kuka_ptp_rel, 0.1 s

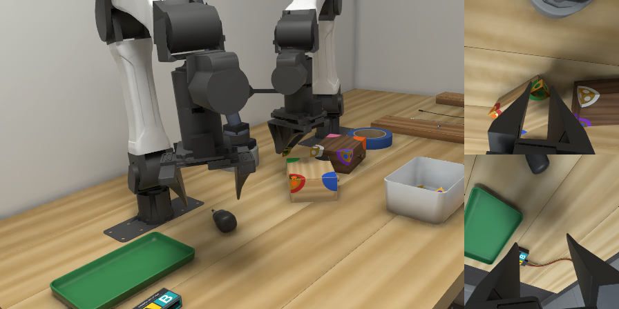R joints -17 -9 114 70 89 25, 268 -342 115, 9 -1 -100, 67 74 5, 75. L joints 67 15 98 67 90 63, 144 -6 73, -1 1 -100, 7 100 1, 31. Camera 757 -789 407, -66 67 -33, 73 68 -7

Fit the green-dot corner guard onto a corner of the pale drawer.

L: PTP_REL {A1 0.00, A2 0.00, A3 0.25, A4 -0.29, A5 0.00, A6 0.00}
L: GRIP(29.6)
